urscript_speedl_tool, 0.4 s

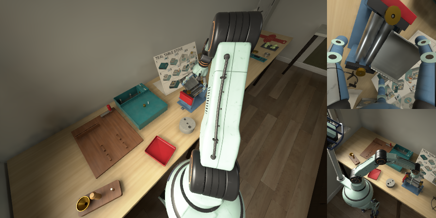R 212 534 667, -13 99 11, -67 -17 72, 142, tips 0 -83 146, 71 41 147, -72 41 147. Base. Camera 700, 0 78 63, 100 0 0

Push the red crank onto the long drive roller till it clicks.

speedl(in_tool([0.044, 0.034, -0.095, -0.05, -0.01, 0.29]), a=5)
rq_move(45)
set_thumb([0.000, 0.039, 0.001])
set_index([-0.038, -0.021, 0.000])
set_middle([0.039, -0.022, 0.003])
set_base([0.000, 0.000, 0.000])
